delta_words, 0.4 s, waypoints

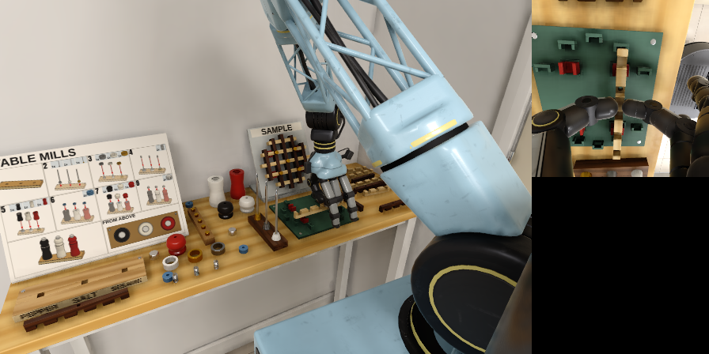R 174 493 811, 7 100 -1, 43 -4 -90, 4, tips 0 -15 159, 30 95 176, 0 12 160, -30 95 176. Base. Camera 547, 0 44 90, 100 1 0

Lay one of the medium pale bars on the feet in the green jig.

R right 2 down 6 tipaway 1 tipleft 1 close 4t500510494i500501500m500484491r500500500 B500500500
